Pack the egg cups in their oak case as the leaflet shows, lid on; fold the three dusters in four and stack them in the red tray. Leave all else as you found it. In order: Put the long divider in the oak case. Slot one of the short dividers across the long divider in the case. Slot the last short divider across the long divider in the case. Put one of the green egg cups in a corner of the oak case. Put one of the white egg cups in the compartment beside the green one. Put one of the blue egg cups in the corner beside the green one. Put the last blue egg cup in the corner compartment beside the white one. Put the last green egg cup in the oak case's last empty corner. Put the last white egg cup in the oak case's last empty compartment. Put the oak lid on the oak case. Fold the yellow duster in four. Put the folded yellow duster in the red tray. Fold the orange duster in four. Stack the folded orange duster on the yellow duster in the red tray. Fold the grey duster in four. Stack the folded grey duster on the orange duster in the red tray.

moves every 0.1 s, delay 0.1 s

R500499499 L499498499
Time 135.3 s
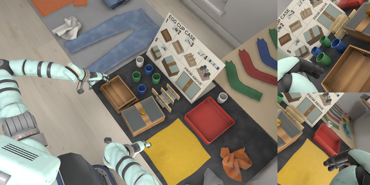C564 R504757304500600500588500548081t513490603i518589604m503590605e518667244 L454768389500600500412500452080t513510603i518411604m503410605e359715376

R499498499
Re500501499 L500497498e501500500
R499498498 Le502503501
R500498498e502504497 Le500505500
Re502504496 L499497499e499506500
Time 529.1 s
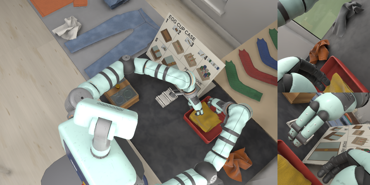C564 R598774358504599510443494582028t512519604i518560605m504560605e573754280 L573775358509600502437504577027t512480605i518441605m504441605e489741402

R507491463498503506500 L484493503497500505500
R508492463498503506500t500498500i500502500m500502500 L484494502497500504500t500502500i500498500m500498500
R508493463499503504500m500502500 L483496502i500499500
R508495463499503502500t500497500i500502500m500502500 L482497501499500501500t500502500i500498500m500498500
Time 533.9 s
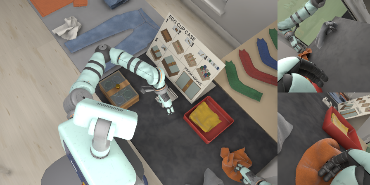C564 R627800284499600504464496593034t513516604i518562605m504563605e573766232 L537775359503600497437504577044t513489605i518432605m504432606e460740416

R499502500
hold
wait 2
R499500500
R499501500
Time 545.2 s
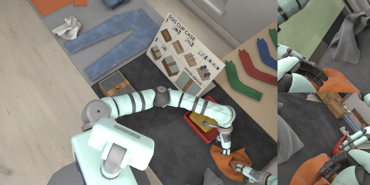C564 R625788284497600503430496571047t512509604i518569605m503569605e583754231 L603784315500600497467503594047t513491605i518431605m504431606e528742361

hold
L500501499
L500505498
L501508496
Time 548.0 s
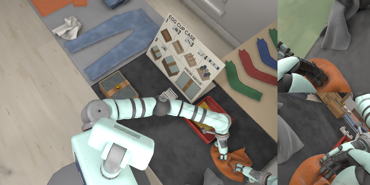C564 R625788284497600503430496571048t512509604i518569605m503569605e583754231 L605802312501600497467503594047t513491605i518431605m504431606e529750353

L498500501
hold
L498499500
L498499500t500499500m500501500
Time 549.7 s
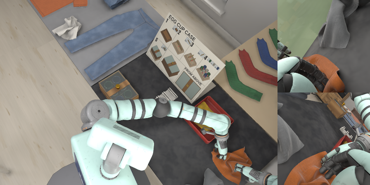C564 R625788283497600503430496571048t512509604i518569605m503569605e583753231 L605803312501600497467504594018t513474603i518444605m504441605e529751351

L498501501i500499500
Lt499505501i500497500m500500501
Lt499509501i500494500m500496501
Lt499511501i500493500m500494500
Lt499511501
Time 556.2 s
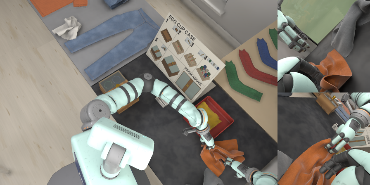C564 R612784289498600503442497581048t512509604i518570605m503569605e579761222 L586791319502600498428503569001t513464602i518451604m503449604e512749382

L490498506500493500500
L492498505500494500500
L494498503500496500500
hold
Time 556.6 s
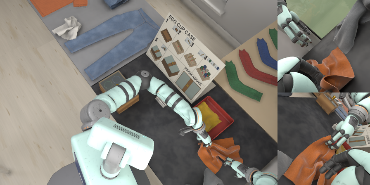C564 R612784289498600503442497581048t512509604i518570605m503569605e579761222 L583791321503600498421504561001t513464602i518451604m503449604e508748386

L498498501
hold
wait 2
L499499499
R497499501500501500500
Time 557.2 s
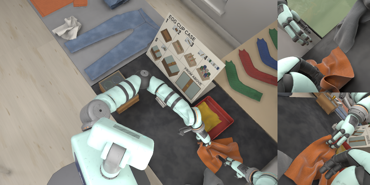C564 R612784289498600503442497581048t512509604i518570605m503569605e579761222 L582791322503600498421503561001t513464602i518451604m503449604e508748386

R494500502500502500500
R491503504500502500500
R488505505500503500500
R487505506500503500500
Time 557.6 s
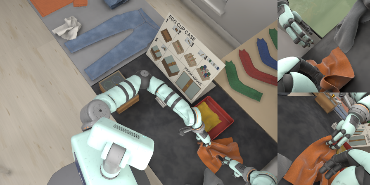C564 R609785290498600503444497583048t512509604i518570605m503569605e578763221 L582791321503600498421503561001t513464602i518451604m503449604e508748386

R486505507500503500500
R486506507500504500500t500501500i500499500
R486506506500504500500
R486506506500503500500
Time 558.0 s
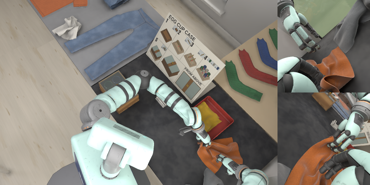C564 R604788293498600502449497586047t512509604i518569605m503569605e575767220 L582791322503600498421503561001t513464602i518451604m503449604e508748386

R487506507501503500500
R488507506501503500500m500499500e491512504
R489508504500503500500e492512504
R492510503500502500500
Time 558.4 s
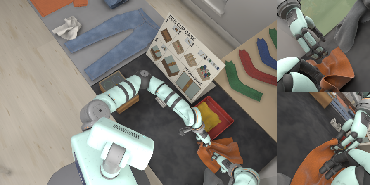C564 R598792296499600503454497589046t512510604i518569605m503569605e571773220 L582791321503600498421503561001t513464602i518451604m503449604e508748386

R495511502500501500500
R497512501
R498514501
R498512500
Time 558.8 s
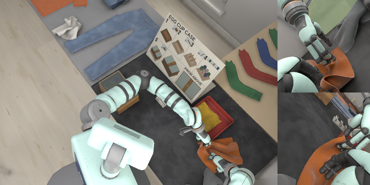C564 R597799296499600503454497589046t512510604i518569605m503569605e568777221 L582791322503600498421503561001t513464602i518451604m503449604e508748386

R499508499
R499504500
R499501500
hold
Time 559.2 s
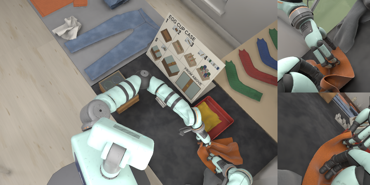C564 R597802296499600503454497589046t512510604i518569605m503569605e567778221 L582791322503600498421503561001t513464602i518451604m503449604e508748386

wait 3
R499499500
R499500500
R499501500
R499502500
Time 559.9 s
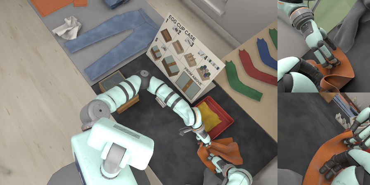C564 R597802296499600503454497589046t512510604i518569605m503569605e567778221 L582791322503600498421503561001t513464602i518451604m503449604e508748386

R499502500
R499501500
R499501500t500504500i500498500m500499500
R498502500t501511500i500494500m500497500
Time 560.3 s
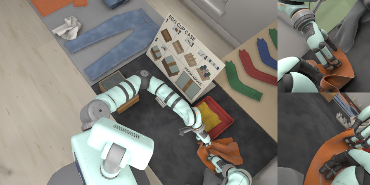C564 R597803296499600503454497589046t512510604i518569605m503569605e567779221 L582791322503600498421503561001t513464602i518451604m503449604e508748386

Rt501517498i499489499m501495499
R499502500t502518497i499490498m501494499
Rt502515497i500491498m500493499
R499501501t501506500i500496500
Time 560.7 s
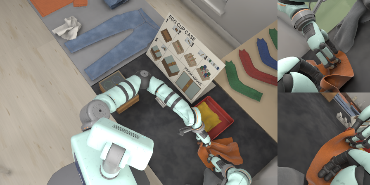C564 R597804296499600503454497589023t513525602i517558604m504563604e567779221 L582791321503600498421503561001t513464602i518451604m503449604e508749386

Rt500500501i500499500m500497500
R498501500t499494502i500503501m500501501
Rt499489502i500506501m500503501
Rt499488502i500507501m500503501
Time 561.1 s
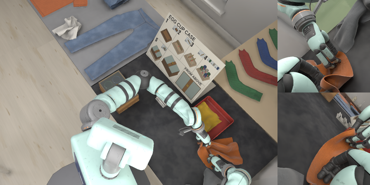C564 R596804297499600503454497589018t513528602i517557604m504560604e566779221 L582791321503600498421503561001t513464602i518451604m503449604e508748386

Rt499486502i500506501m500503501
Rt500486502i501505501
R500502499t500486502
Rt500487502i500501500m500501500
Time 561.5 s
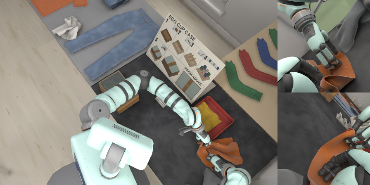C564 R596803297499600503454497589031t513520603i518564606m504563605e566779221 L582791322503600498421503561001t513464602i518451604m503449604e508749386

Rt500498501i500498500m500499500
Rt500506499i500494499m500497499
R500503499t501512498i500491499m500495499
R499502499t501514497i499491498m500495499
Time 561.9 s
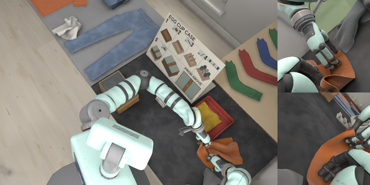C564 R596803297499600503454497589029t513519604i518561605m504562605e567779222 L582791322503600498421503561001t513464602i518451604m503449604e508749386

R499501500t501515497i499492498m500495499
Ri500494499m500496499
R498500501t501507498i500495499m500496499
R498500500t500503500m500497500
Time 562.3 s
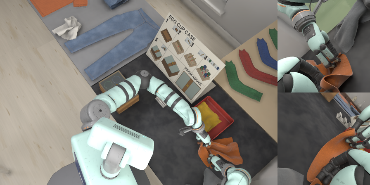C564 R596804297499600503454497589007t514534601i517552604m504556604e566779221 L582791322503600498421503561001t513464602i518451604m503449604e508749386

R499501500t500498501i500499500
Rt500496502i500501501m500500501
R499502499t499495502i500502501
Rt499494502i500503501
hold
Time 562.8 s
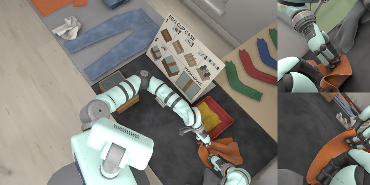C564 R596804297499600503454496589006t513534602i517551604m504554604e566779222 L582791322503600498421503561001t513464602i518451604m503449604e508748386

R500502499t499494502m500501501
Rt499493502i500503501
Rt499492502i500503501
R499502500t499493502i500504501m500502501
Rt500499501i500501501m500500501
Rt501505499i500497499m500498499
Rt501509497i500494498m500497499
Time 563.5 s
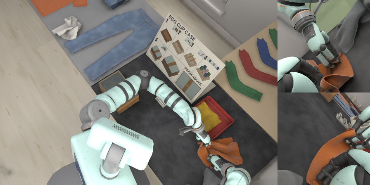C564 R596804298499600503454496589009t513532602i517553604m504554604e566779222 L582791322503600498421503561001t513464602i518451604m503449604e508749386

Rt501510497i500492498m500496499
R499501500t501508497
R499501500m500498500
R499502500t501508497i500494498m500498499
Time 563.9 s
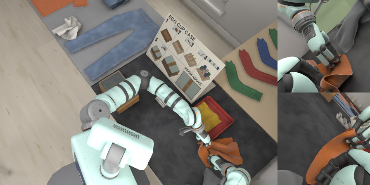C564 R596804298499600503454496589000t513537601i518549603m504549603e566779222 L582791321503600498421503561001t513464602i518451604m503449604e508748386

R499502500
Ri500494498m500498500
Rt501508497
R498502501
Rt501509497i499493498m500498499
R499501500
hold
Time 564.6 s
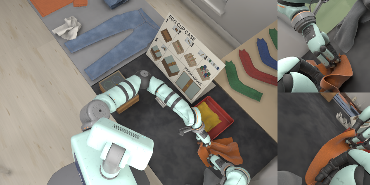C564 R596804298499600503454497589000t513537602i517548604m504548604e566779222 L582791321503600498421503561001t513464602i518451604m503449604e508749386

R499502500m500498500
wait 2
R499498500t501510496i500492497 L498497501500499500500
R499494500m500497499 L496495502500498500500
R499488500 L494492503500498500500
R499483500 L492490504500497500500
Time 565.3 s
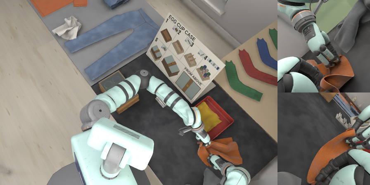C564 R596803298499600503454497589000t513538602i517549604m503547604e567779222 L582790322503600498420503560001t513464602i518451604m503449604e508748386

R499481500 L491490504500497500500
R499482499 L492490503500497500500
R499482499 L493489504500497500500
R499482500500499501500 L494489504500498500500
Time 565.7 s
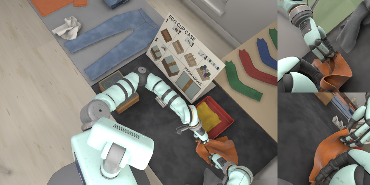C564 R596796298499600503454497589000t513539602i518549604m503547604e570775221 L579787324503600498417504556001t513464602i518451604m503449604e506746389

R498482501 L493489504500498500500
R498482501 L493488504500497500500
R498482500 L493488503
R498482500500499500500e505493504 L493488503500498500500
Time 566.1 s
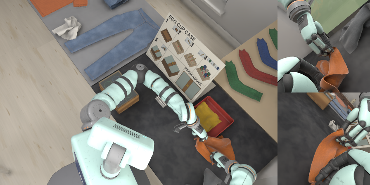C564 R595788299498600503454497589000t513539602i518548604m503547604e573771221 L576782325503600498415504553001t513464602i518451604m503449604e504743391

R498483501 L494487504500497501500
R497483501 L494487504500497501500
R497482501 L494487504500498500500
R497482501500499500500 L494487504500498500500
